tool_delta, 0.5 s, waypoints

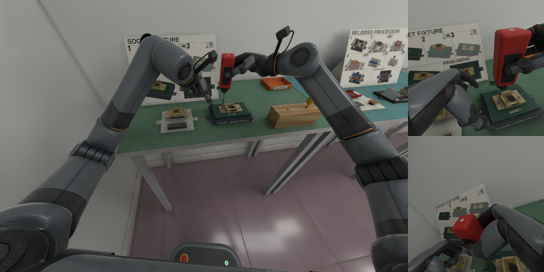R 83 194 505, -90 43 1, 0 -1 100, 36, tips 18 19 124, 26 71 125, 6 72 125, -15 71 121. L 12 276 477, 48 87 12, 24 0 -97, 47, tips 17 -3 124, 27 -89 125, 6 -44 75, -13 -40 67. Base. Camera 403, 0 72 69, 100 0 0

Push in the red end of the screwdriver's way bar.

R492501507501499502485t502535489i499481495m500489496r500496500 L500498501500500500500t500500500i500500500m500500500r500500500 B500500500
